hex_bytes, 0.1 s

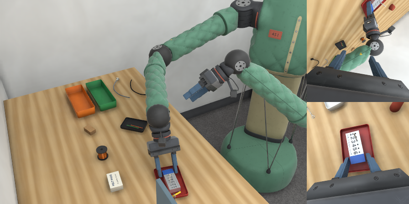R 30 818 728, 14 87 -48, -96 1 -27, 49. L 122 608 901, -77 63 -11, -40 -61 -69, 70. Camera 839, -2 57 82, 100 3 0

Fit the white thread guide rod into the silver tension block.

7FD8047C18008008008D58008008008008008005CA
